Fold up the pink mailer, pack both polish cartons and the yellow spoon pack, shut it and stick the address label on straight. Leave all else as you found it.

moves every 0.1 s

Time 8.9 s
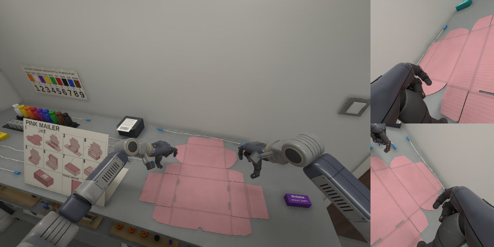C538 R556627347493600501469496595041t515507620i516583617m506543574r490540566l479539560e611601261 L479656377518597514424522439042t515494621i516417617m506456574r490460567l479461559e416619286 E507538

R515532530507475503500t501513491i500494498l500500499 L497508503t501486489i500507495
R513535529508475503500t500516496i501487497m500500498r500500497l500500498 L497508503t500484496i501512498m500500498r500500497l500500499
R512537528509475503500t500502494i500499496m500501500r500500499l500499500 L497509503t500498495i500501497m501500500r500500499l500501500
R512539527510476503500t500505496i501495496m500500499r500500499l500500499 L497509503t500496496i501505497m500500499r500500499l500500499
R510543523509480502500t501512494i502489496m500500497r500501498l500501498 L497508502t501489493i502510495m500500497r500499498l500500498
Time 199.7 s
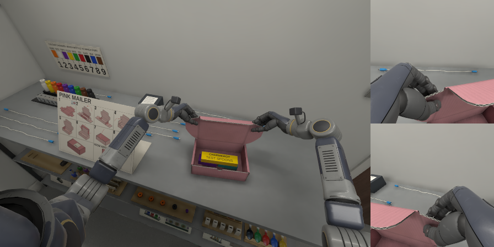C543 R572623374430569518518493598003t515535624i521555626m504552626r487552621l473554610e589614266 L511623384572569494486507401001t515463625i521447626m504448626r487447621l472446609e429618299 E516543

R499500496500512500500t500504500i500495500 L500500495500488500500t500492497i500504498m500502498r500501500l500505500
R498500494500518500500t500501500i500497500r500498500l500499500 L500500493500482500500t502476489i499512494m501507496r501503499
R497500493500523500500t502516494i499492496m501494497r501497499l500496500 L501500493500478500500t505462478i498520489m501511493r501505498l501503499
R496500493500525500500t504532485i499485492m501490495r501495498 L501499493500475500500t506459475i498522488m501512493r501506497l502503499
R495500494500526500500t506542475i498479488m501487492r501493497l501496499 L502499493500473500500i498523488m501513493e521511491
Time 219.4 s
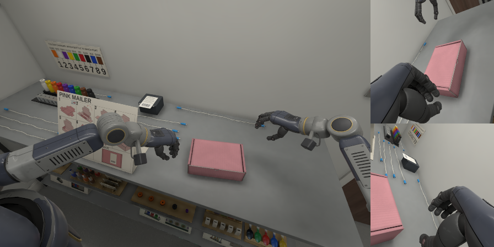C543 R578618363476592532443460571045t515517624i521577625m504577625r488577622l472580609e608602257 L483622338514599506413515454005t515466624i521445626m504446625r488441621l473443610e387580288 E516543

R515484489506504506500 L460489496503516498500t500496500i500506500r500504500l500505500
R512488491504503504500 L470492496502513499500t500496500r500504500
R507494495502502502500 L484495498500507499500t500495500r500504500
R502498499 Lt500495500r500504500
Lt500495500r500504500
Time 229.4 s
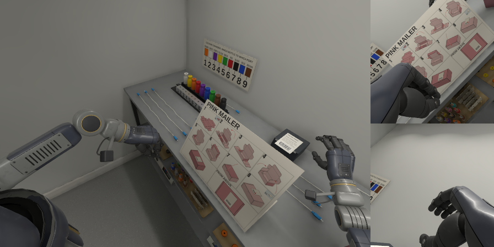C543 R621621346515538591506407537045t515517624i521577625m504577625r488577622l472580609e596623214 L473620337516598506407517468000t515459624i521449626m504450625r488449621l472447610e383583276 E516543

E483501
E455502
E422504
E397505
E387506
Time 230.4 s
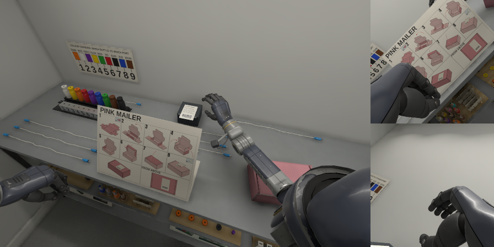C545 R522620397455538581482407533045t515517624i521577625m504577625r488577622l472580609e584622278 L411619298509598515447517417000t515459624i521449626m504450625r488449621l472447610e378582194 E478545

hold
hold
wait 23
R500511498498500499500
R500525497496500498500
R499534496495500497500
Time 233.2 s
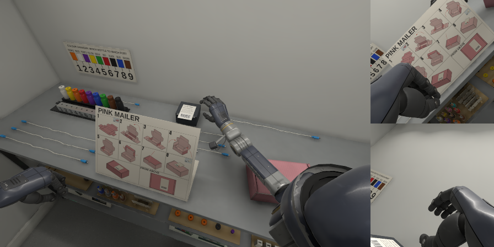C545 R521626396455541579480409536045t515517624i521577625m504577625r488577622l472580609e583623278 L411619297509598515447517417000t515459624i521449626m504450625r488449621l472447610e378582194 E477545

R498538497494500496500
R494536500494500497500
R489531504496500498500
R486523507498500499500
R485516508
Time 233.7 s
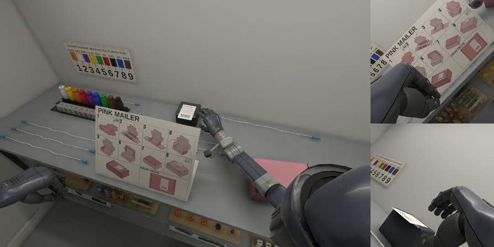C545 R517644398457550576476413543045t515517624i521577625m504577625r488577622l472580609e578625281 L411619297509598515447517417000t515459624i521449626m504450625r488449621l472447610e378582194 E477545

R485513509
R486511508
R492506504
hold
R501499499
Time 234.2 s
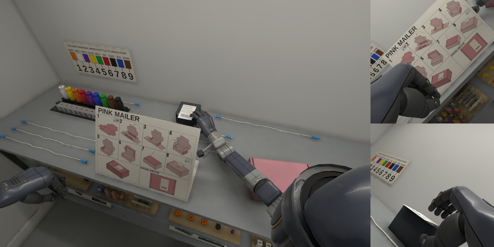C545 R511649401457550576476413543045t515517624i521577625m504577625r488577622l472580609e572626285 L411619297509598515447517417000t515459624i521449626m504450625r488449621l472447610e379582193 E477545

hold
hold
hold
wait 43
R495499504t500505500i500495500m500495500r500495500l500494500
R490500508
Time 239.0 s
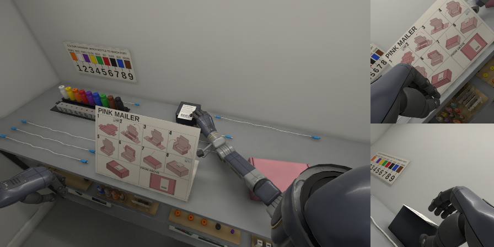C545 R511649402457550576476413544045t515517624i521577625m504577625r488577622l472579609e571626286 L411619297509598515447517417000t515459624i521449626m504450625r488449621l472447610e379582194 E477545

R489500509i500495500m500495500r500495500l500494500
R490499508t500504500i500495500m500495500r500495500l500494500
R490499507t500504500i500495500m500495500r500495500l500494500
R491499506t500504500i500495500m500495500r500495500l501495500
R495499504t500504500i500495500m500495500r500495500l501495500
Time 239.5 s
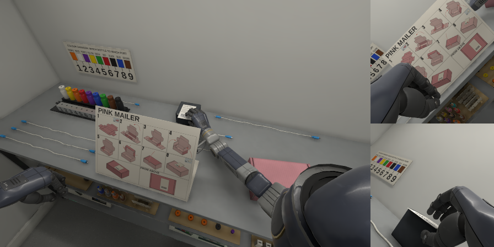C545 R504649407457550576476413544028t515525624i521568625m504567625r488568622l472568609e567625292 L411619297509598515447517417000t515459624i521449626m504450625r488449621l472447610e379582193 E477545

Rt500505500i500495500m500495500r500495500l500495500
Rt500505500i500495500m500495500r500495500l500496500
Rt500505500i500495500m500495500r500495500l500496500
Rt500505500i500495500m500495500r500495500l500496500
Rt500505500i500495500m500495500r500495500l500496500
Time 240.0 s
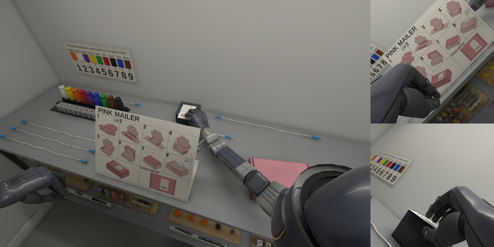C545 R504649407457550576476413543013t515532625i521560625m504560625r488560622l472561609e566625293 L411619297509598515447517417000t515459624i521449626m504450625r488449621l472447610e379582193 E477545

Rt500505500i500495500m500495500r500495500l500496500
Rt500505500i500495500m500495500r500495500l500495500
Rt500505500i500494500m500494500r500495500l500495500
Rt500505500i500495500m500499500r500496500l500496500
Rt500506499i500498499
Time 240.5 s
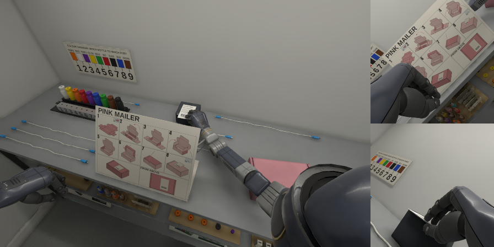C545 R504649407457549576476413543002t515537625i521554626m504554627r488553622l472554609e566625293 L411619297509598515447517417000t515459624i521449626m504450625r488449621l472447610e379582194 E477545

Rt501507497i499495498m500496498r500498499l500495500
Rt502516494i499490496m501493497r500496498
R500499499t503523490i498484494m501490496r501495498
R500494498t503524490i499484493m501491496
R501489498
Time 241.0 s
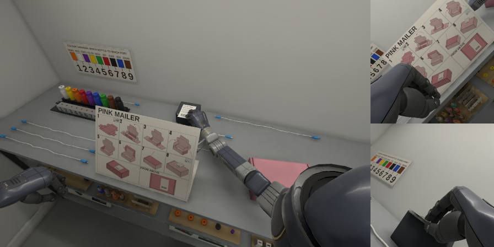C545 R504648407457549576476413543000t515540624i520553626m504553626r488551622l472549609e567625292 L411619297509598515447517417000t515459624i521449626m504450625r488449621l472447610e379582194 E477545

R502483497
R503477496t502523489
R508474495
R513472494
R519470492t501513494i495491496m500495497
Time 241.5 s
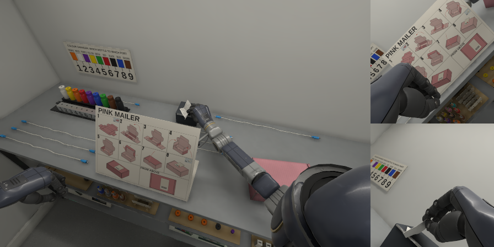C545 R506637406458550576476413543000t515543623i525550625m504552625r488548621l472549609e572625289 L411619297509598515447517417000t515459624i521449626m504450625r488449621l472447610e379582194 E477545

R523469487500499500500t502512495m500494497
R525471476501496500500
R525476467502495501500t504514495
R522482467502495502500t505517493i499488495
R516487472501495501500t506519492i499487494m501494497
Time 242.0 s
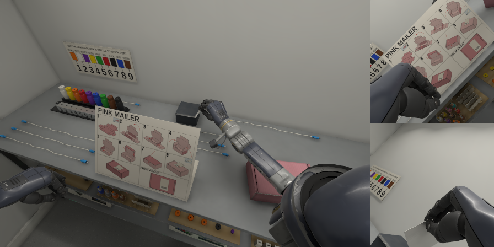C545 R518623394454548575475412541000t513543623i521551625m504551625r488548620l472549609e589618278 L411619297509598515447517417000t515459624i521449626m504450625r488449621l472447610e378582194 E477545

R509493484t506520491i499486494m501493497
hold
Rt506517493i499488495m500494497
Rt505513495i499490496m500495497r500501500
hold
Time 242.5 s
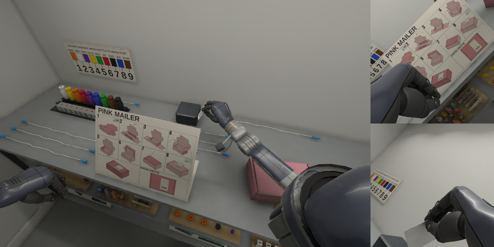C545 R521620389451548573473412539000t514543623i520551625m504551625r488548620l472549609e593616275 L411619297509598515447517417000t515459624i521449626m504450625r488449621l472447610e378582194 E477545

hold
B498498496
B493492487
B487484474
B480477462
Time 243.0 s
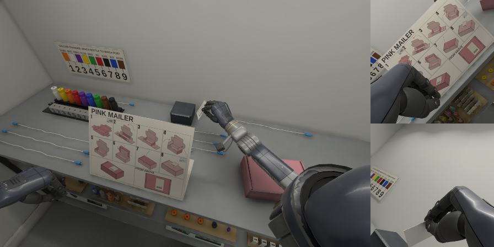C545 R522620388451548573473412539000t514542623i520551625m504551625r488549620l472549609e596615275 L412619297510598515447518417000t515459624i521449626m504450625r488449621l472447610e381582193 E477545

B474471451
B468466442
B464463434
B462460429
Rt506513495m500496498 B461459427
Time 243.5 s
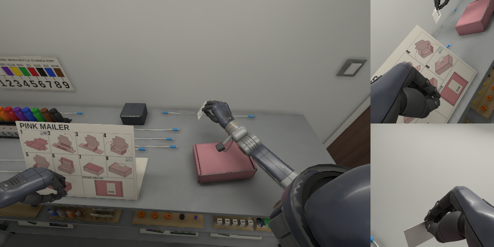C545 R522620388451547573474412539000t514542623i520551625m504551625r488549620l472549609e593615275 L411619297509598515447517417000t515459624i521449626m504450625r488449621l472447610e379582193 E477545

B460459427
B462460429
B465462434
B468466440
B473471449
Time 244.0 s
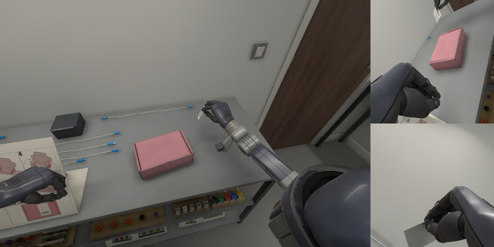C545 R521620389451547573474412539000t514542623i520551625m503551625r488549620l472549609e596615272 L410619297509599515447517417000t515459624i521449626m504450625r488449621l472447610e379582195 E477545

B479477460
B485483472
B492490484
hold
R497500500500500500500
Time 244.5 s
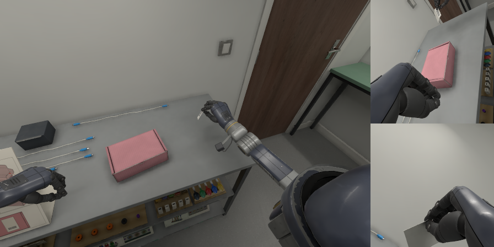C545 R521620389451547573474412539000t514542623i520551625m503551625r488549620l472549609e592616276 L410619298509599515447517417000t515459624i521449626m504450625r488449621l472447610e377582194 E477545

hold
Rt507513495i500489495
R503498498
hold
hold
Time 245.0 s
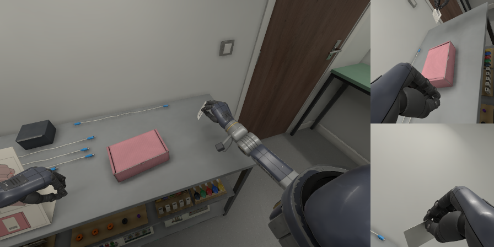C545 R521620389451547573474412539000t515542623i522550625m503551625r488549620l472549609e593616276 L411619297509598515447517417000t515459624i521449626m504450625r488449621l472447610e378582194 E477545

hold
hold
hold
hold
hold
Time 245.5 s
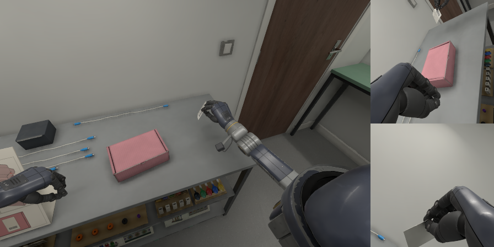C545 R521620389451547573474412539000t515542623i522550625m503551625r488549620l472549609e593616276 L411619297509598515447517417000t515459624i521449626m504450625r488449621l472447610e378582194 E477545

hold
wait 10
Rt507513495i498489495
hold
hold
hold
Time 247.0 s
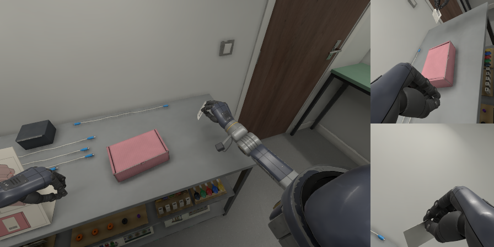C545 R521620389451547573474412539000t515542623i523550625m503551625r488549620l472549609e593616276 L411619297509598515447517417000t515459624i521449626m504450625r488449621l472447610e378582194 E477545

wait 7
Ri497488494m501496498
hold
hold
hold
hold
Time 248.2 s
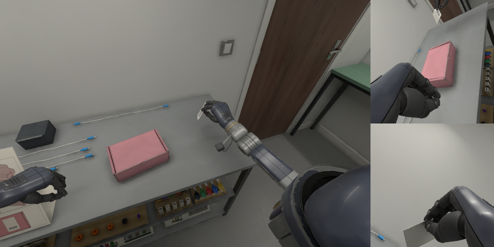C545 R521620389451547573474412539000t515542623i521550625m504551625r488549620l472549609e593616276 L411619297509598515447517417000t515459624i521449626m504450625r488449621l472447610e378582194 E477545

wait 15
R499499498
R493497497500498501500
R485494495499496503500
R477492492498495505500e500497510
R470489490498494506500e500496513
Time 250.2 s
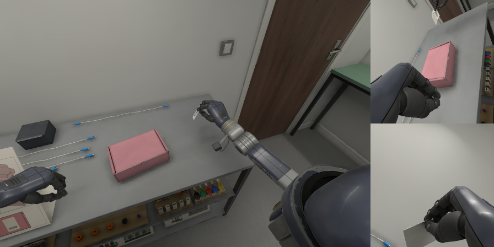C545 R515618387445546570476411539000t515542623i521550625m504551625r488549620l472549609e593615278 L411619297509598515447517417000t515459624i521449626m504450625r488449621l472447610e378582194 E477545

R464486487498493507500e497497514
R461485484497492509500e494500513
R461484482496493510500e491504512
R462483482495495511500e487508509
R464483481495496511500e482512505
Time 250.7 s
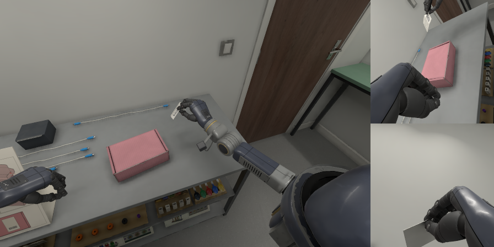C545 R495610379431540560484411542000t515542623i521550625m504551625r488549620l472549609e589616284 L411619297509598515447517417000t515459624i521449626m504450625r488449621l472447610e378582194 E477545

R467486482495497511500e479515500
R471489484494499511500e477517497
R476492486495501511500e479516497
R479495486495502510500e483511500
R480498488495503510500e489503508
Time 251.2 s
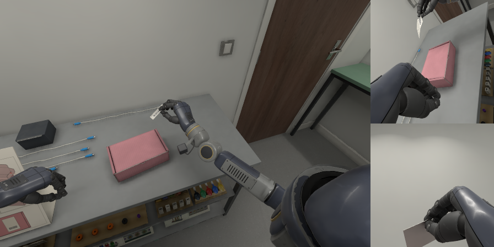C545 R478604371422531554502414551000t515542623i521550625m504551625r488549620l472549609e578624284 L411619297509598515447517417000t515459624i521449626m504450625r488449621l472447610e379582194 E477545

R480502488495503511500e494496517
R481506489495504510500e495492523
R483509489495504509500e492492524
R484511489496504509500t507512495i498487494e489494521
R486512490497504509500e486497518
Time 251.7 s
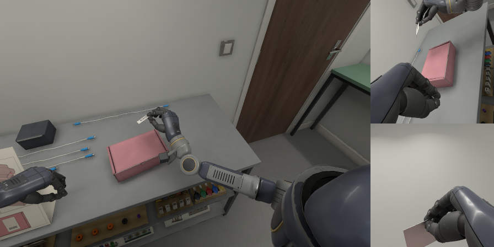C545 R466607364421520558523422559000t515542623i521551625m504551625r488549620l472549609e574621294 L411619297509598515447517417000t515459624i521449626m504450625r488449621l472447610e379582194 E477545

R488512490497503508500e485498515
R490512491498503506500i500488495m500497499e486499512
R492511492498502505500m500498499e487500509
R494508494499501504500e490501505
R497505496e494500503
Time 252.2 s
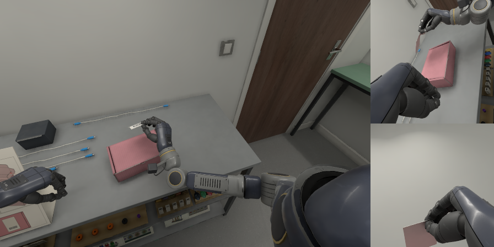C545 R461613360421514560534428560000t515542623i520550625m504550625r488549620l472549609e567621300 L411619297509598515447517417000t515459624i521449626m504450625r488449621l472447610e379582194 E477545

Re497500502
R501500499499500500500
hold
hold
R501499499
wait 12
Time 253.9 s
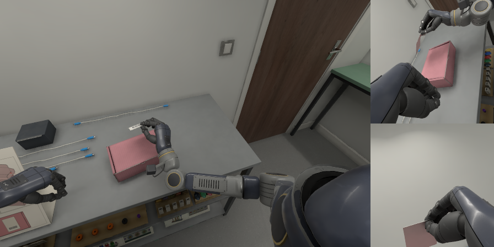C545 R460614360421513560535429561000t515542623i520550625m504550625r488549620l472549609e567621300 L411619297509598515447517417000t515459624i521449626m504450625r488449621l472447610e379582194 E477545

Rt507513496i500487494
hold
hold
hold
hold
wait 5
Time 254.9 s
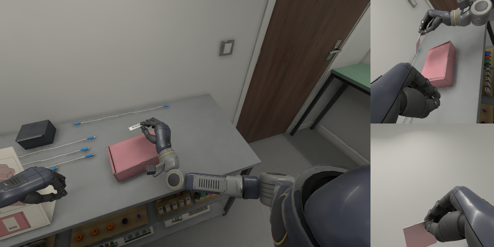C545 R460614360421513560535429561000t515542624i520550625m504551625r488549620l472549609e567621300 L411619297509598515447517417000t515459624i521449626m504450625r488449621l472447610e379582194 E477545

R500508499 L503502512500503500500
R499516498501501500500 L506505526500505500500
R498520498e492503500 L507508538500507500500
R498521498500501500500m500498500e491502500 L508509544500508500500
R498521498e491503499 L509509546500509500500
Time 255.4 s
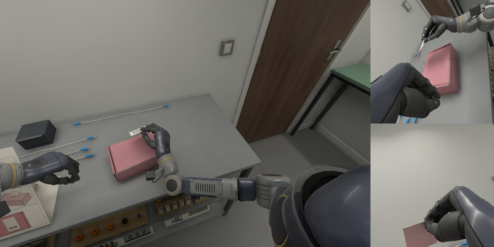C545 R459622359422513562535428560000t515542624i520550625m504551625r488549620l472549609e564622300 L414622313511599513439517423000t515459624i521449626m504450625r488449621l472447610e375583212 E477545

R498520497500501500500e491504498 L509509546501509501500
R499519497e491504498 L509509545501509501500
R500517497e492503498 L509509545501509500500
R501514497e494503499 L509509545501509500500
R501511497e495502499 L509509543500509500500
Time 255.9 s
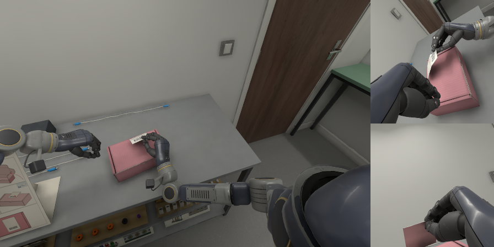C545 R458633358423513562536428559000t515542624i520550625m504551626r488549620l472549609e560624298 L418628339513598511426517435000t515459624i521449626m504450625r488449621l472447610e378585242 E477545

R502509497e496502499 L507506536501507500500
R502508498e497501499 L505504527501505501500
R501504497e497501500 L503502514
R501500498
L500499498501500500500
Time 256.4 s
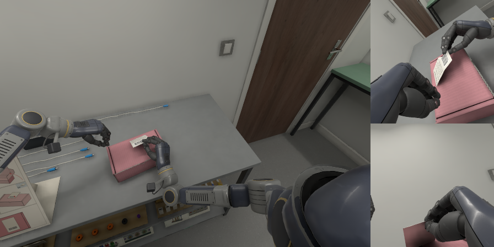C545 R458636357423513562536428560000t515542624i520550625m504551626r488549620l472549609e559625297 L420630351514599510421517442000t515459624i521449626m504450625r488449621l472447610e384584256 E477545

hold
hold
hold
hold
hold
L502499499
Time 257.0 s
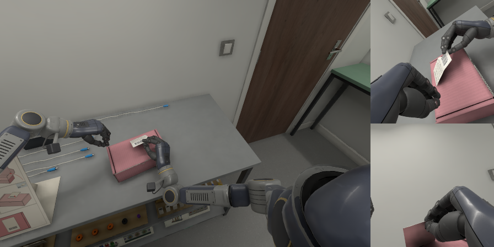C545 R458636357423513562536428560000t515542624i520550625m504551626r488549620l472549609e559625297 L420630351514598510421517442000t515459624i521449626m504450625r488449621l472447610e384584256 E477545

hold
hold
hold
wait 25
Rt506512495m500497498
hold
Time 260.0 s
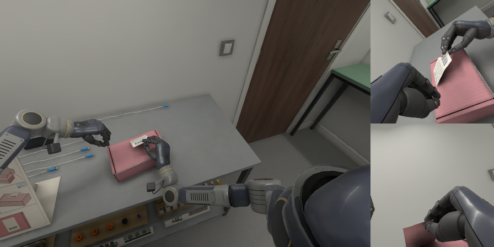C545 R458636357423513562536428560000t515542624i520550625m503550625r488549620l472549609e559625297 L421630351514598510421517442000t515459624i521449626m504450625r488449621l472447610e385584256 E477545

hold
hold
Rm501499499
hold
hold
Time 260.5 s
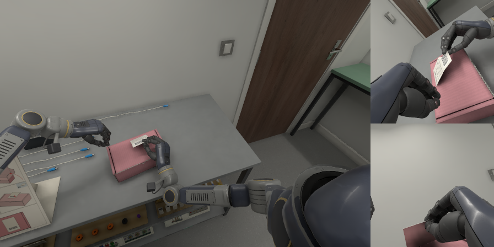C545 R458636357423513562536428560000t515542623i520550625m504551625r488549620l472549609e559625297 L421630351514598510421517442000t515459624i521449626m504450625r488449621l472447610e385584256 E477545

hold
Ri500488495m500497499
hold
hold
Ri497490496
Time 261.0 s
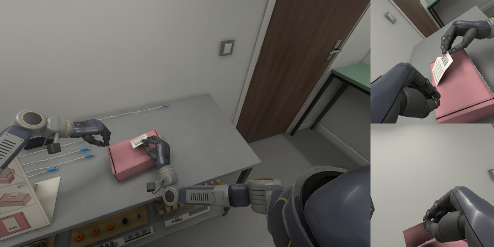C545 R458636357423513562536428560000t516542623i523549625m504551625r488549620l472549609e559625297 L421630351514598510421517442000t515459624i521449626m504450625r488449621l472447610e385584256 E477545

hold
hold
Ri499488494
hold
hold
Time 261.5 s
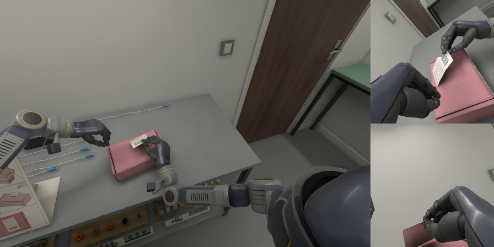C545 R458636357423513562536428560000t516542623i523550625m504550625r488549620l472549609e559625297 L421630351514598510421517442000t515459624i521449626m504450625r488449621l472447610e385584256 E477545

Rt503511496i496490495
hold
hold
Rt505511496i499487494
hold
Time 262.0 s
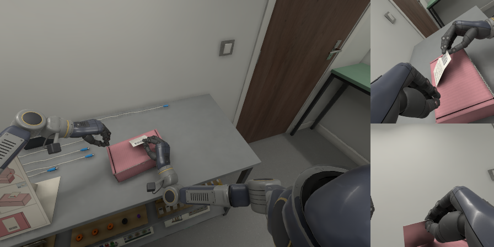C545 R458636357423513562536428560000t515542623i519551625m504550625r488549620l472549609e559625297 L421630351514598510421517442000t515459624i521449626m504450625r488449621l472447610e385584256 E477545

hold
hold
hold
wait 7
R500497500500501501500 L508502504
R500495500500502501500 L517505510
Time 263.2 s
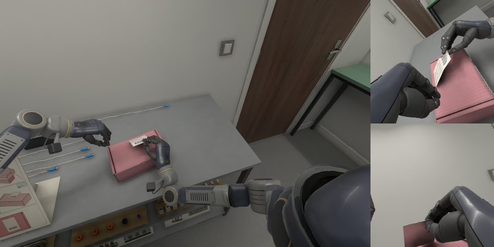C545 R458636357423513563536428560000t515542623i519551625m504550625r488549620l472549609e559625297 L421631351514598510421517442000t515459624i521449626m504450625r488449621l472447610e385585257 E477545

R500498500500502500500 L523507514
R501500499 L526508515
R502503498 L526507515e514499519
R502505497 L523507513
R502506496 L520507510
